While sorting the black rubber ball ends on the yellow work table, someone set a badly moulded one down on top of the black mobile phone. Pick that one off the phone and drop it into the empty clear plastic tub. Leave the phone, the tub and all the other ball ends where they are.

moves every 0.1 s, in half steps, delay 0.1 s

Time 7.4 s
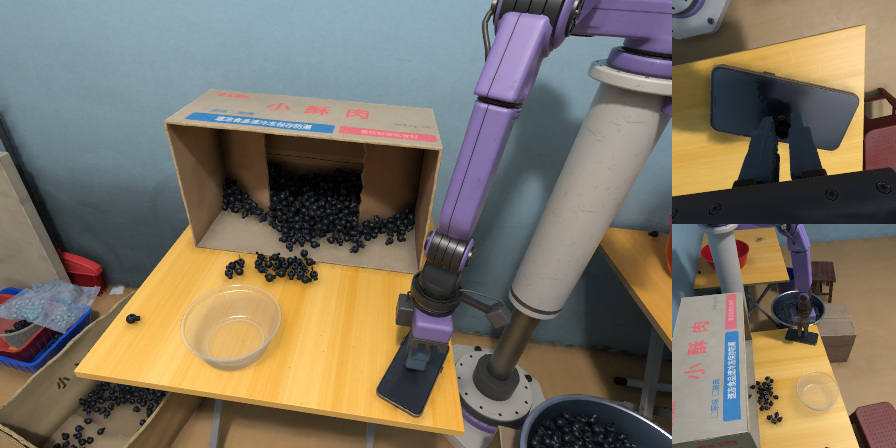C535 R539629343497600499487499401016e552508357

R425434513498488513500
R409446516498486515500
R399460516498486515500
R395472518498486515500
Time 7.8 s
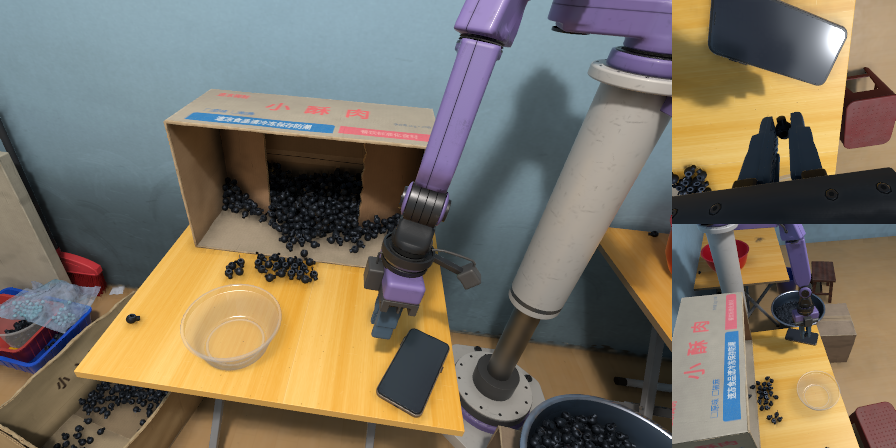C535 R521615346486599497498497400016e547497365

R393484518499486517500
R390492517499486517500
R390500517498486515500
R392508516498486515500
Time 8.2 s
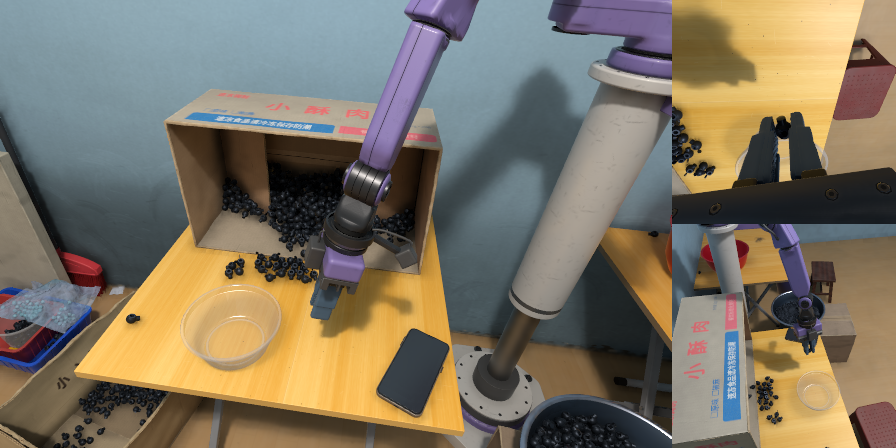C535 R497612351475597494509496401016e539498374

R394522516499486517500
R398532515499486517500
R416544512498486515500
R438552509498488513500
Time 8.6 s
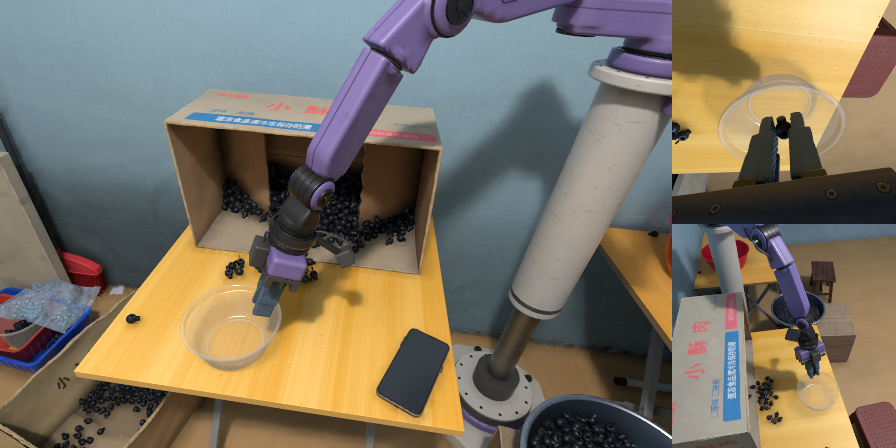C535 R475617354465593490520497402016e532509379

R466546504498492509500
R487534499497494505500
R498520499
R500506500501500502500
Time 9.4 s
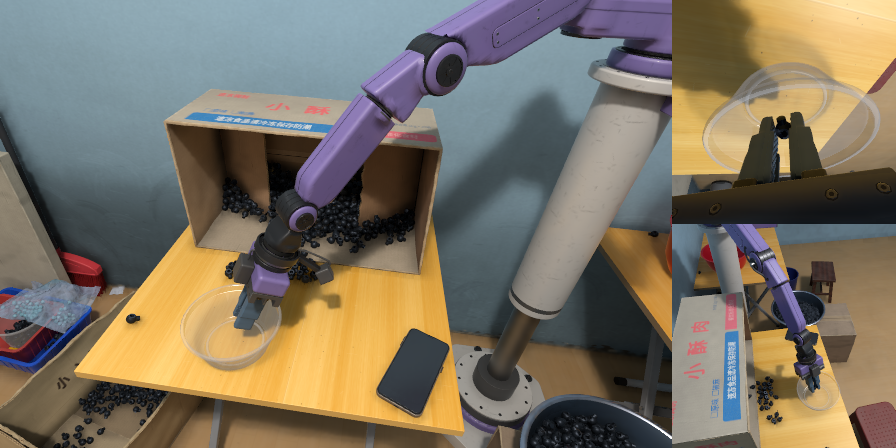C535 R468626355460591487526498404016e535527382

hold
hold
hold
hold
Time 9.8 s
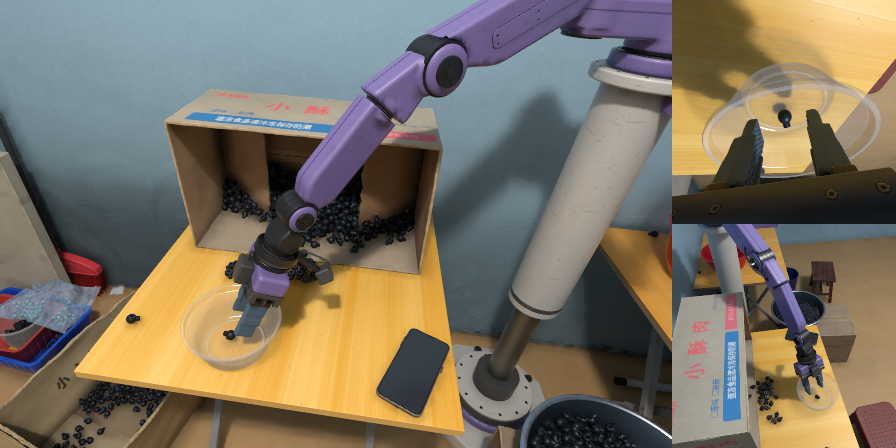C535 R468626355460591487526498404045e535527382

R502496499
R507478502
R512458505
R519436507
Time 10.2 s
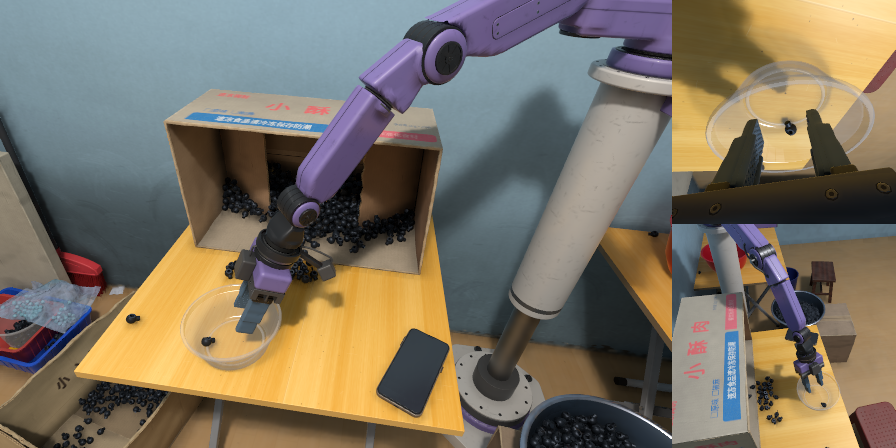C535 R469623356460591487526498404045e534523382

R525422507
R530412510
R532404512
R528416511
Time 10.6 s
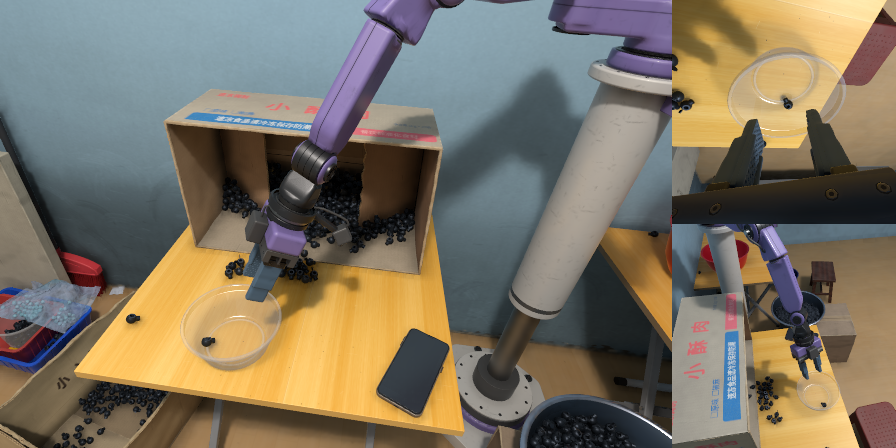C535 R475605358460590487527498404045e532502384

R521440509
R512466505
R504486501
R502498499
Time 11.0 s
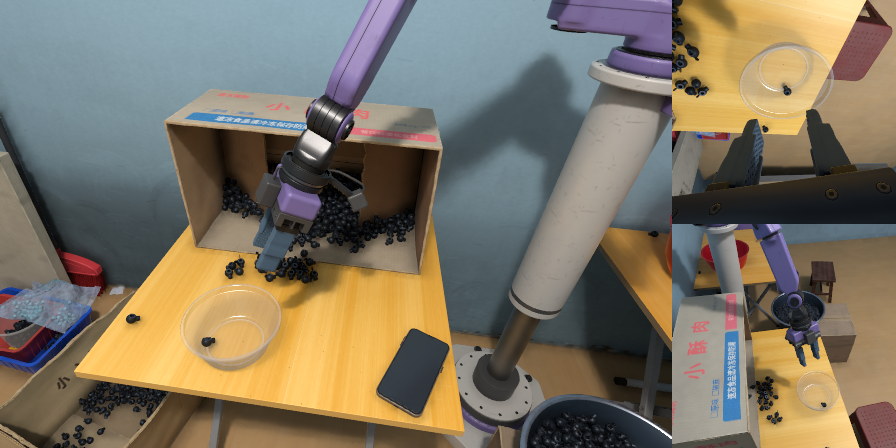C535 R478593359460591487526498404045e536488387

hold
hold
hold
hold
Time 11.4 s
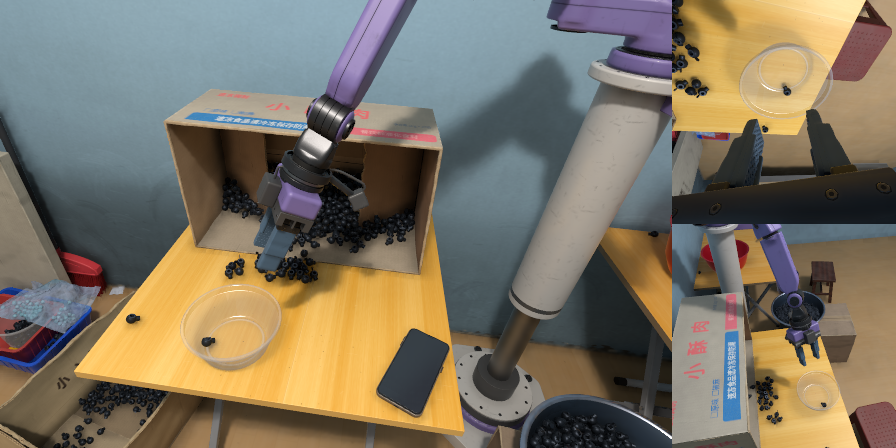C535 R479593359460591487526498404045e536487387

hold
hold
hold
hold
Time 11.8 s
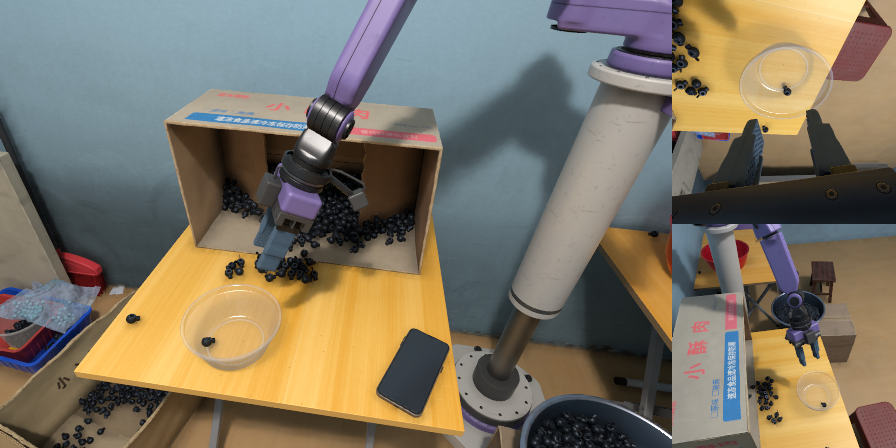C535 R479593359460591487526498404045e536487387

done
